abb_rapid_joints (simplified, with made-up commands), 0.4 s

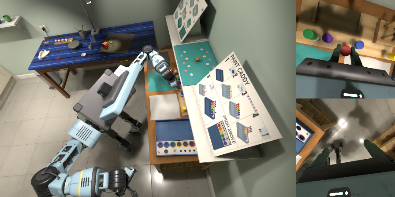R joints 7 131 37 105 126 -84 35, 469 -334 233, 0 0 -100, 0 -100 0, 110. L joints 116 95 -81 133 64 -82 73, 426 474 88, 41 26 -87, 54 -84 0, 30. Torso joints 305. Base. Camera 672 -261 1127, -35 41 -84, 87 48 -12
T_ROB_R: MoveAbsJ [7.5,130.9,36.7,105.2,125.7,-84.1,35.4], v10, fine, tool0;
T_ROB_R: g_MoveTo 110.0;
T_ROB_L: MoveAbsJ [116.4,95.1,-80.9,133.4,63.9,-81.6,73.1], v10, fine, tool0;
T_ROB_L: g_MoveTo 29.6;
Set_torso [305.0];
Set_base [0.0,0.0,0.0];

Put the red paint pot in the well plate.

T_ROB_R: MoveAbsJ [7.5,130.8,36.7,105.3,125.7,-84.1,35.4], v10, fine, tool0;
T_ROB_L: MoveAbsJ [119.5,83.5,-80.9,136.8,64.0,-89.8,82.1], v200, fine, tool0;
T_ROB_L: g_MoveTo 23.8;
